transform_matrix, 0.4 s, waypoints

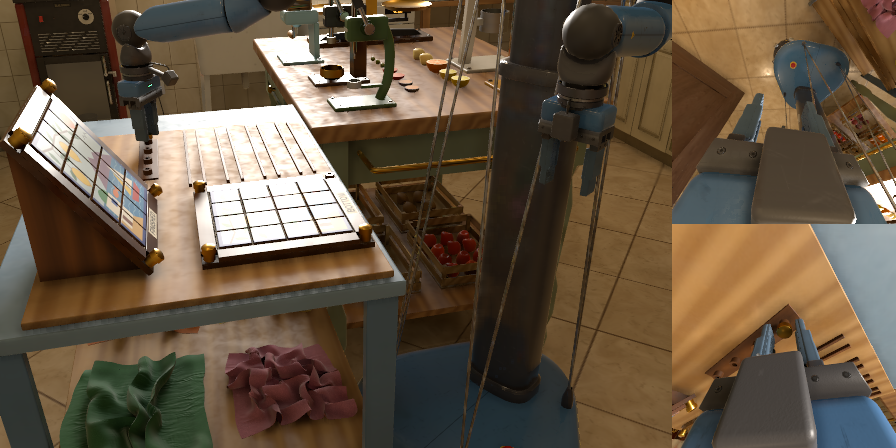R 424 -643 922, -1 0 -100, -87 -49 1, 32. L 190 223 995, 0 0 -100, 0 -100 0, 56. Base. Camera 1085 626 1399, -62 -63 -46, -71 70 -1
right matrix: 0.490 -0.871 -0.006 0.424 -0.871 -0.490 -0.004 -0.643 0.001 0.007 -1.000 0.922; gripper: 0.032
left matrix: 1.000 0.000 -0.005 0.190 0.000 -1.000 0.003 0.223 -0.005 -0.003 -1.000 0.995; gripper: 0.056
base: 0.000 0.000 0.000

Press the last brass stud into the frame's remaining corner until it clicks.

right matrix: 0.483 -0.876 0.004 0.424 -0.876 -0.483 -0.004 -0.643 0.005 -0.002 -1.000 0.922; gripper: 0.000
left matrix: 1.000 0.000 -0.005 0.191 0.000 -1.000 0.003 0.223 -0.005 -0.003 -1.000 0.995
